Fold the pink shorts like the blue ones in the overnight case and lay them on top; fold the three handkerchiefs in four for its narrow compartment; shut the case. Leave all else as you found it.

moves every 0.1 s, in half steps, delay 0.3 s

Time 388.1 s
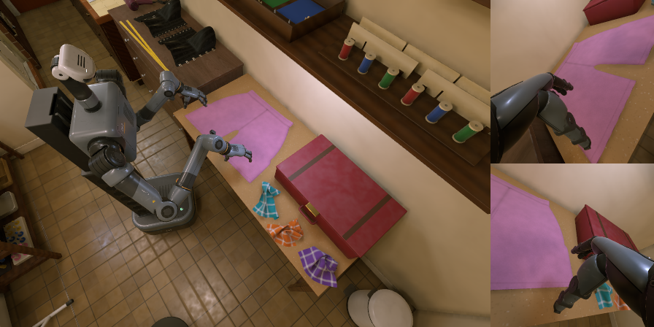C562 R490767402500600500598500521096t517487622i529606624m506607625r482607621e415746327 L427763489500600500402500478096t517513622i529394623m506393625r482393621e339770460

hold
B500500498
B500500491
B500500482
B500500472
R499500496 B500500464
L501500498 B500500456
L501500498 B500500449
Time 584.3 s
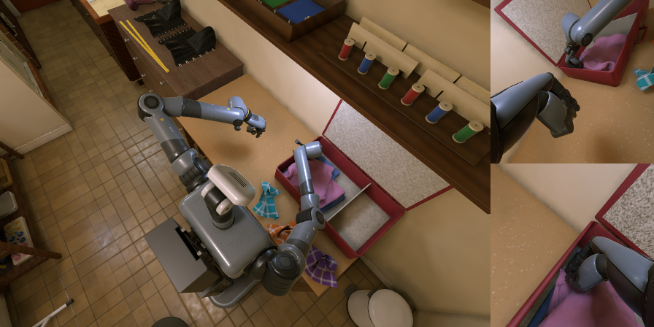C562 R589789418483598499570513570000t516536623i524550625m506550623r487540561e565732312 L517748426500600500400500497000t523456581i524452624m506457575r487460567e413669400

R503494497r500501499
R502494499r500501499
R504490501r500501499
R504486501r500501499
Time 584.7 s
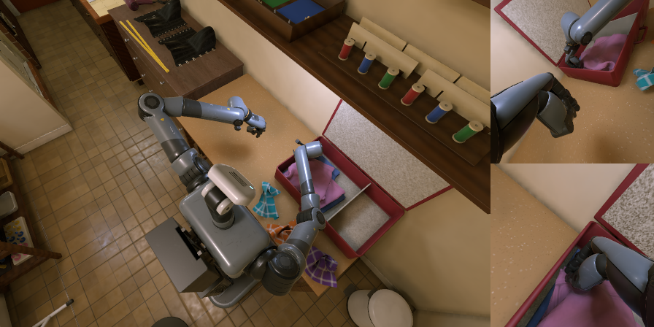C562 R589789418483598498570514570000t516536623i524550625m506549623r487541558e565732312 L517748426500600500400500497000t523456581i524452624m506457575r487460567e413670400

R504486499r500501499
R504486499
R504486501
R504488501
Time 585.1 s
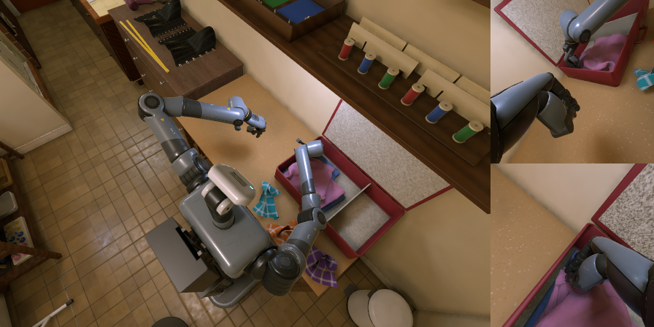C562 R590787418483598498570514570000t516537623i524550625m506548623r487542557e566732312 L517748426500600500400500497000t523456581i524452624m506457575r487460567e413669400

R502492501
hold
hold
hold
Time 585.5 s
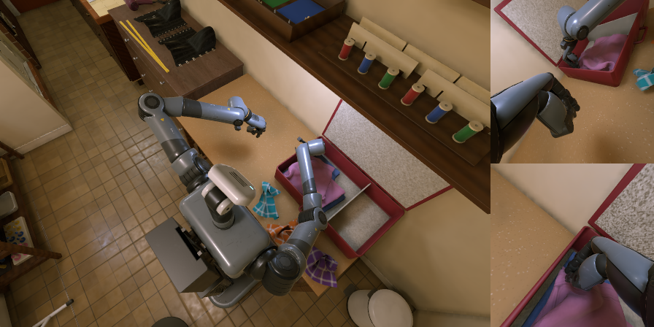C562 R591784418483598498570514570000t516537623i524550625m506548623r486543556e567731312 L517748426500600500400500497000t523456581i524452624m506457575r487460567e413669400

R504500501501502498500
R505498504503504497500
R507494504506504495500
R507494504506504495500
R509496505505506497500
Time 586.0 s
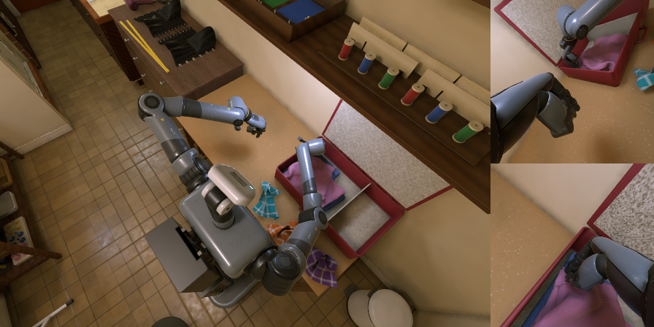C562 R591783418483599498570513570000t516537623i524550625m506548623r486543556e567731312 L517748426500600500400500497000t523456581i524452624m506457575r487460567e413669400

R509496505503506497500
R509496505504504495500
R507496504506504495500
R507496504505506497500
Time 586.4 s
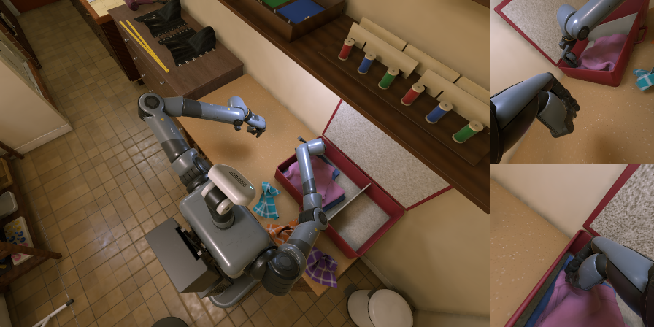C562 R593782419486599503573509568000t516537623i524550625m506548623r486543556e567731311 L517748426500600500400500497000t523456581i524452624m506457575r487460567e413669400

R507494504506506495500
R507494504506506495500
R509496505506504495500
R509496505505504497500
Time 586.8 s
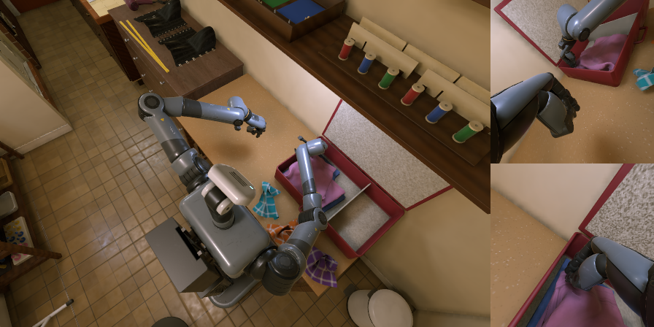C562 R595782420489599506576504565000t516537623i524550625m506548623r486543556e567731311 L517748426500600500400500497000t523456581i524452624m506457575r487460567e413669400

R509496505503506497500
R507496504504506495500
R507496504506504495500
R509496505506506495500
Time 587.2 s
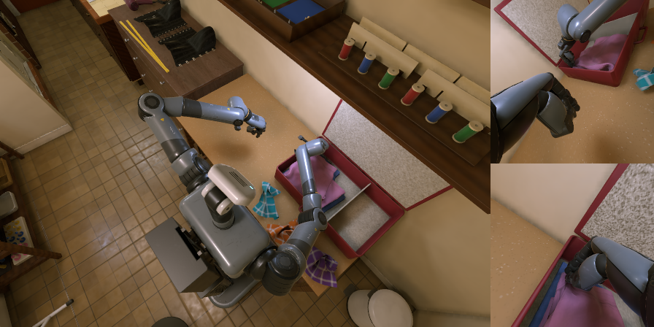C562 R597780421492599510578499562000t516537623i524550625m506548623r486543556e566732311 L517748426500600500400500497000t523456581i524452624m506457575r487460567e413669400

R509498505504508495500
R507502506504508495500
R507504506504508495500
R507504506504508495500
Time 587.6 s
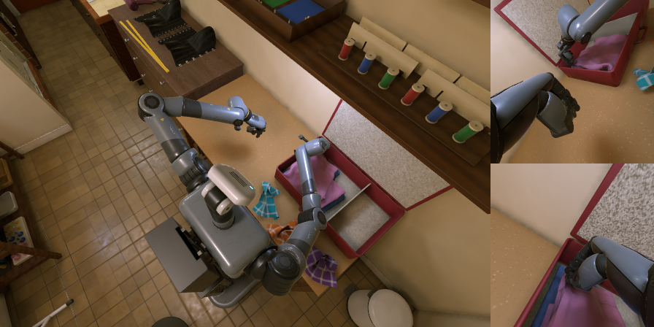C562 R599780423496599514581495559000t516537623i524550625m506548623r486543556e566732312 L517748426500600500400500497000t523456581i524452624m506457575r487460567e413669400

R508504507504508493500
R508504507504508493500
R507502506504508495500
R507502506504508495500
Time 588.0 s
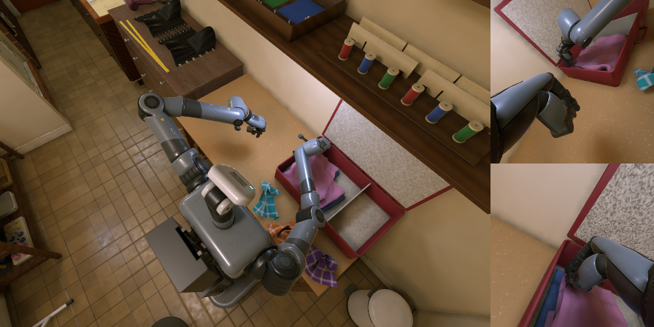C562 R601780424501599517584490553000t516537623i524550625m506548623r486543556e564731313 L517748426500600500400500497000t523456581i524452624m506457575r487460567e413669400

R507504504504508495500
R507504506504508495500
R507506506504508495500
R508504507504508493500e492488512
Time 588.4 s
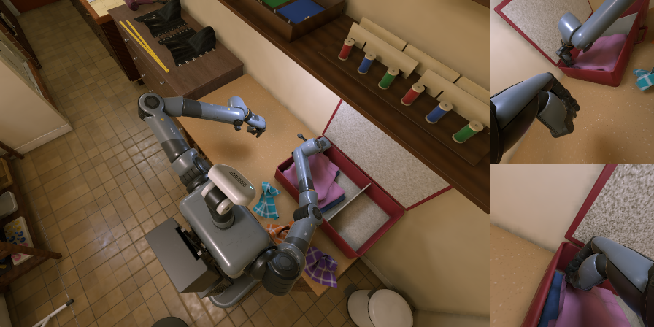C562 R603781425507598519587485548000t516537623i524550625m506548623r486543556e562731315 L517748426500600500400500497000t523456581i524452624m506457575r487460567e413669400

R505502504504506495500
hold
hold
hold
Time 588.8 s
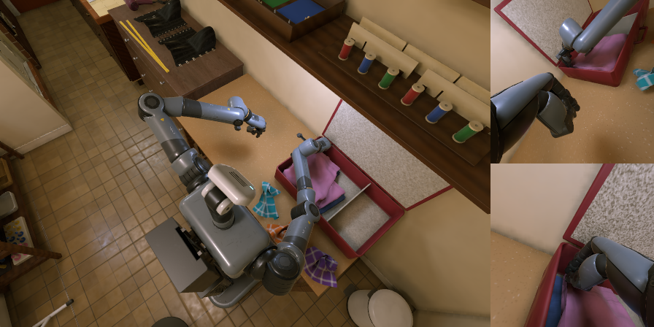C562 R604782427512597521589480542000t516537623i524550625m506548623r486543556e560729318 L517748426500600500400500497000t523456581i524452624m506457575r487460567e413669400

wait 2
R500502500499500502500
R499508502497498503500
R499510502497498503500e498490508
R499510502499498504500e503492505
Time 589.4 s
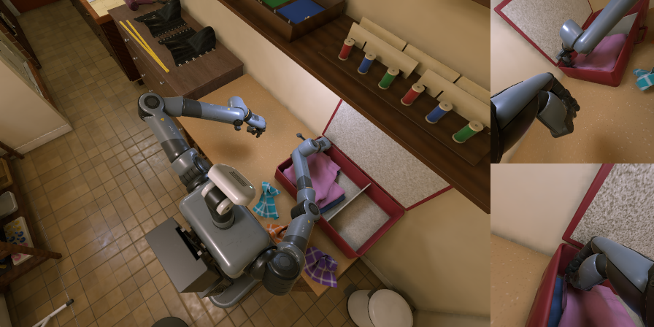C562 R605782427513597522589479541000t516537623i524550625m506548623r486543556e560729318 L517748426500600500400500497000t523456581i524452624m506457575r487460567e413669400

R499510502499498504500e501492504
R499510502497498503500e496492505
R500510500497498503500e496492507
R498510501498496506500e494494507
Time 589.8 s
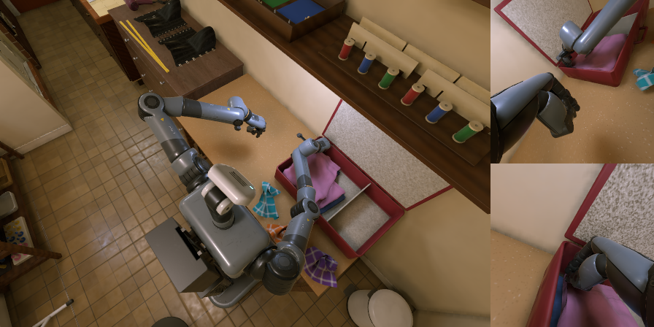C562 R604784427510597520589482542000t516537623i524550625m506548623r486543556e559727319 L517748426500600500400500497000t523456581i524452624m506457575r487460567e413669400

R499510502e494494507
hold
hold
hold
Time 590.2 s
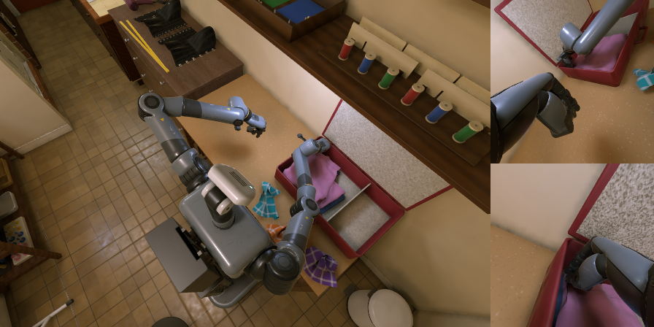C562 R604786428507598519588486545000t516537623i524550625m506548623r486543556e558726320 L517748426500600500400500497000t523456581i524452624m506457575r487460567e413669400

hold
R500498500
Rt504526488i499487494m500493495r500500502
R500498500t502507497i500503499m500507500r500499505e508494500
R500496500t501490500i501516501m500517501r500498509
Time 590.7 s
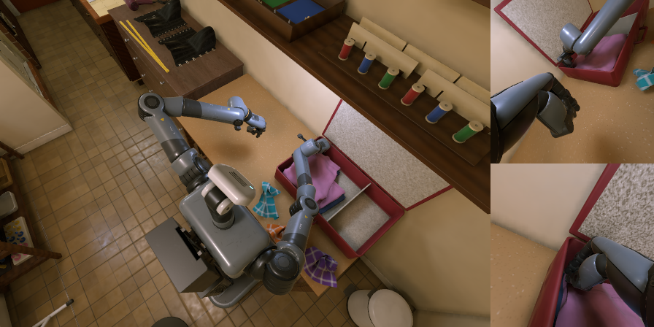C562 R604787428506598519588486545000t516537623i524550625m506548623r486543556e558726321 L517748426500600500400500497000t523456581i524452624m506457575r487460567e413669400

Rt501485501i502518501m500519502
R501496498499500502500t500483502i502517500m500517502r500499505
R501490498t500492501i501508499m500510501
R502484499t500498500i500502499m500508501
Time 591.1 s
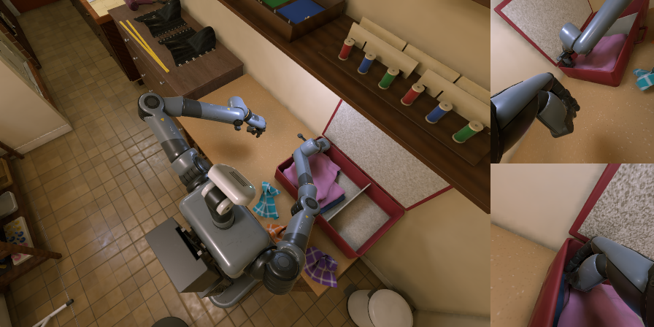C562 R604786428506598519588486545009t517534622i525559625m506560623r487541563e559725321 L517748426500600500400500497000t523456581i524452624m506457575r487460567e413669400

R505482497m500508501
R505482497t500501500
R505482497m500507500
R505480497m500506500
